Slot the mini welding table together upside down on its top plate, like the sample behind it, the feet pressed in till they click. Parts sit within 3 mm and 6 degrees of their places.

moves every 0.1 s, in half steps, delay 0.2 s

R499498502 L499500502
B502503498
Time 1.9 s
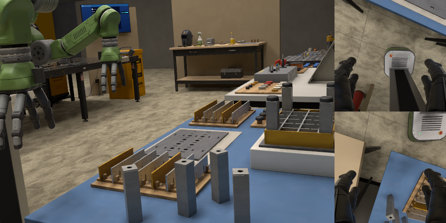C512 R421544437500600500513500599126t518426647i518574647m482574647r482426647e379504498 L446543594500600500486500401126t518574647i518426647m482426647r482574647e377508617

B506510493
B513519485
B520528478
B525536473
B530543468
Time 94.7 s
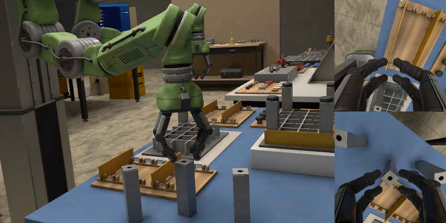C512 R503559432501600500401501487032t519476646i518524647m482524647r482476647e443509480 L531545638500600500598500479010t519513647i518487646m482488646r482513647e462505612

R498500501
hold
R498502501t500502500i500497500m500497500r500503500
R498514501t500504500i500495500m500495500r500506500
R498526501
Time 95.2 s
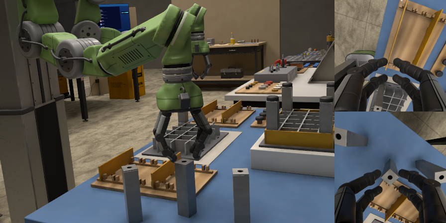C512 R503559432501600500401501487032t519476646i518524647m482524647r482476647e443509481 L531545638500600500598500479010t519513647i518487646m482488646r482513647e462505612

R498530501t500504500i500495500m500495500r500506499
R498522501500502500500t500504500i500495500m500495500r500506499
R498512501t500504500i500495500m500495500r500505500
R498504501500500500500t500504500i500495500m500495500r500504500
Rt500504500i500495500m500495500r500504500
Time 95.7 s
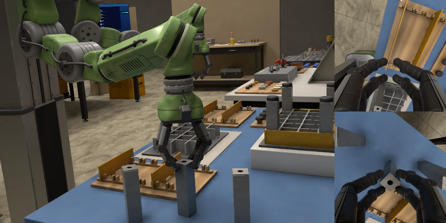C512 R503565432500600500401500488020t519481646i518518647m482518647r482483646e443512481 L531545638500600500598500479010t519513647i518487646m482488646r482513647e462505612

Rt500504500i500495500m500495500r500505500
Rt500504500i500495500m500495500
Rt499499500i500500499m500495500r500502500
R498500501t499500500i500497499m500499500
Rt500513494i500479490m500481490r500520490
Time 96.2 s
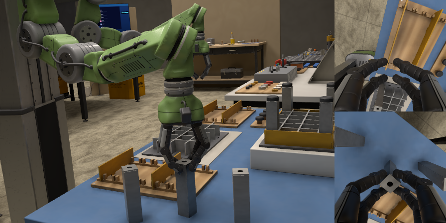C512 R503565432500600500401500488010t519487647i518513648m482511647r482488647e443512481 L531545638500600500598500479010t519513647i518487646m482488646r482513647e462505612

Rt500524488i500466480m500469480r500533480
R498498501t500525486i500465478m500467478r500534478
R498488501t499523487i500467479m500469480r500533479
R498476501t499522488r500532480
R499456503
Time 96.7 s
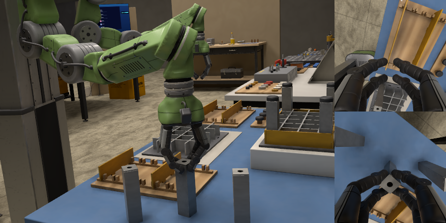C512 R503566432500600500401500488005t519489645i518510646m482508645r482491645e443512481 L531545638500600500598500479010t519513647i518487646m482488646r482513647e462505612

R499438511
R509430541t499525486i500463476m500465477r500536476
R520434574500498500500t499528483i500459471m500462472r500539472
R529450602500496500500t499530480i500456466m500459468r500542467
R533470620501496502500
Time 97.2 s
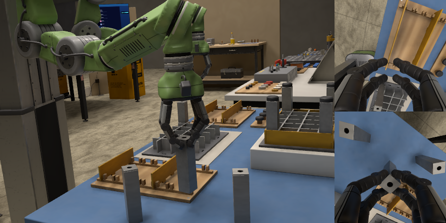C512 R504552438501600500401501488004t519490645i518510646m482508645r482491645e443507482 L531545638500600500598500479010t519513647i518487646m482488646r482513647e462505612

R533486628501496502500m500459468
R535492627502496499500t499529481
R535496627502496499500
R533498628503494501500e512488538 Le502502499
R533498628503494501500e518490536
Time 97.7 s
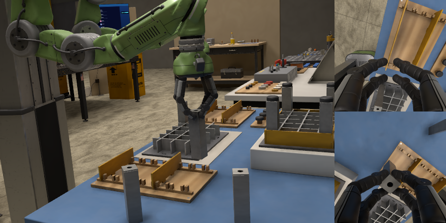C512 R514546470501600499401500484003t520490645i518510646m482508645r482491645e443506494 L531545638500600500598500479010t519513647i518487646m482488646r482513647e462505612

R533498628502494499500e524498536
R535500627e529500537
R535496627501496497500
R533496628502494499500
R532496626502494499500
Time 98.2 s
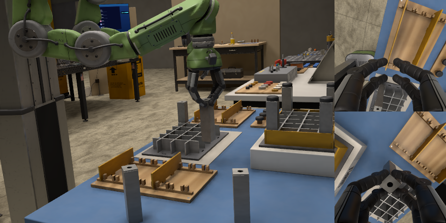C512 R524547505500600499402500479003t520491645i518510646m482508645r482491645e449505504 L531545638500600500598500479010t519513647i518487646m482488646r482513647e462505612

R534498626502494499500
R534498626501494497500
R535496627501494497500
R533498628
R532500626503496497500
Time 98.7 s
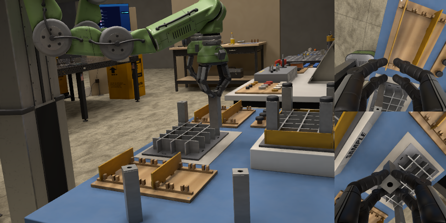C512 R534547539499600499404499474003t520491645i518510646m482508645r482491645e461502517 L531545638500600500598500479010t519513647i518487646m482488646r482513647e462505612

R531504622503496497500
R528510606503496497500
R521518584
R505534549
R492550515
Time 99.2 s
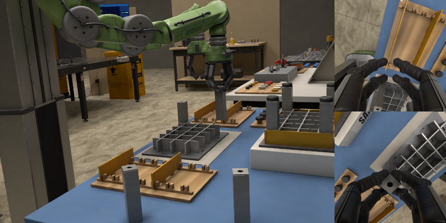C512 R543549571499600499405499470003t520491644i518510646m482507645r482491645e474495535 L531545639500600500598500479010t519513647i518487646m482488646r482513647e462505612

R485552499
R484544495t498528482i501456466m501459468r501543466
R488526495
hold
R497498499500498500500
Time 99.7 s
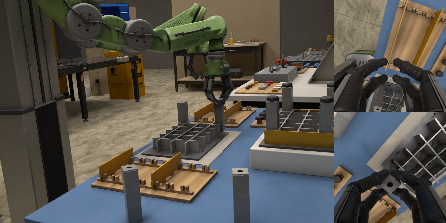C512 R541562575500600500405500470003t520491645i518510646m482507645r482491645e473498538 L531545638500600500598500479010t519513647i518487646m482488646r482513647e462505612

hold
hold
R497496497
hold
R497496497
R496496495
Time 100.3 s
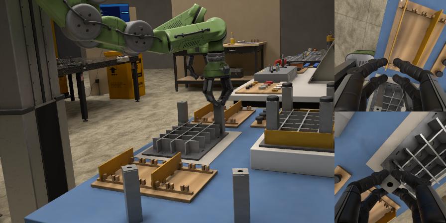C512 R541562575500600500405500469003t520491645i518510646m482507645r482491645e473499537 L531545639500600500598500479010t519513647i518487646m482488646r482513647e462505612

hold
hold
hold
R497496497
R492498496501500502500
R488500495499498504500
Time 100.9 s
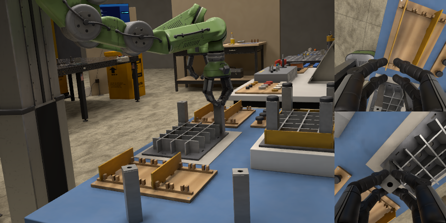C512 R541562574500600500405500469003t520491645i518510646m482507645r482491645e473499537 L531545638500600500598500479010t519513647i518487646m482488646r482513647e462505612

R488500495i501456466m501459468r501543466
R488500495i501456466m501459468r501543466
R488500495t497528482i501456466m501459468r501543466
R492502496i501456466m501459468r501543466
R497504497i501456466m501459468r501543466
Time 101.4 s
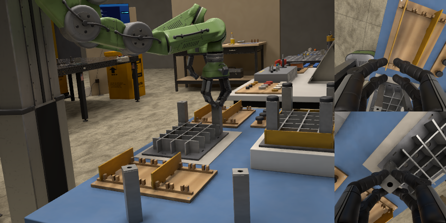C512 R539563574498600500405498469003t520491645i518510646m482507645r482491645e472500537 L531545638500600500598500479010t519513647i518487646m482488646r482513647e462505612

R497504499t498528482i501456466m501459468r501543466
Ri501456466m501459468r501543466
R497500497i501456466m501459468r501543466
Ri501456466m501459468r501543466
Ri501456466m501459468r501543466
Rt499517491i501472484m501474485r501527484
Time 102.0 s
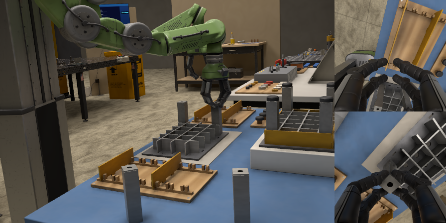C512 R539564574498600500405498469003t519490645i518510646m482508645r482491645e472500537 L531545638500600500598500479010t519513647i518487646m482488646r482513647e462505612

R497498499t500502499i500497499m500497499r500503499
R497496499t500499500i500501500m500501500r500499500
Rt500499500i500501500m500501500r500499500
R497486499t499499500i500501500m500501500r500499500
R497462497t499498500i500502500m500502500r500498500
R493446485502504499500t499491501i500509500m500511500r500490500
R481448460500506500500t499487501i500512500m500515500r500486500
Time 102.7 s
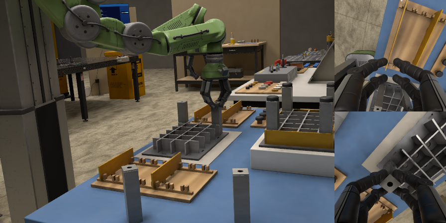C512 R539563574498600499405498469009t520488645i518513647m482510646r482488646e472500537 L531545638500600500598500479010t519513647i518487646m482488646r482513647e462505612

R466464429500508500500t500491501i500510500m500512500r500489500
R455476401500512500500t500496500i500505500r500495500
R448488384499516503500m500501500
R447494381499518503500
R447498383499518503500
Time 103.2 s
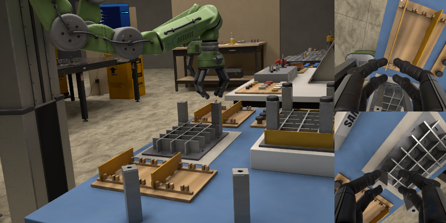C512 R533552560499600501403500475032t519476646i518524647m482524646r482476646e464504528 L531545639500600500598500479010t519513647i518487646m482488646r482513647e462505612

R447500381497518503500
R447500381497520503500
R447502381496522501500e441500454 Le502502499
R447502381498522501500
R447502381499522503500
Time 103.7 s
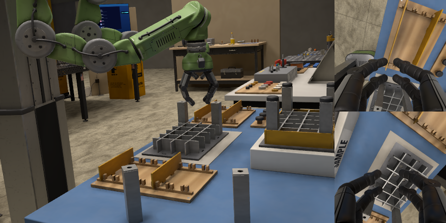C512 R519551528499600501400500492032t519476646i518524647m482524646r482476646e447510512 L531545638500600500598500479010t519513647i518487646m482488646r482513647e462505612

R447502381499522503500
R449500380496522501500
R447502381496522501500
R447502381498522501500
R447500381498522501500
